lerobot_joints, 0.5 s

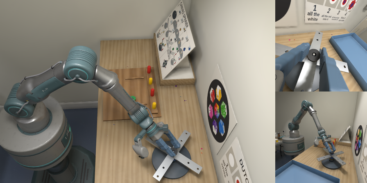R joints 4 44 108 -126 36 -32, 714 -173 123, 64 -53 -55, -60 -80 7, 35. Torso joints 263. Base. Camera 547 -657 1260, 0 60 -80, 100 0 0
{"j1.pos": 4.4, "j2.pos": 44.1, "j3.pos": 107.8, "j4.pos": -125.7, "j5.pos": 36.4, "j6.pos": -32.2, "grip.pos": 39, "t1.pos": 262.7, "forward.pos": 0.0, "left.pos": 0.0, "turn_left.pos": 0.0}

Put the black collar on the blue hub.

{"j1.pos": 4.4, "j2.pos": 44.7, "j3.pos": 107.6, "j4.pos": -126.1, "j5.pos": 36.6, "j6.pos": -31.7, "grip.pos": 28, "t1.pos": 262.7, "forward.pos": 0.0, "left.pos": 0.0, "turn_left.pos": 0.0}
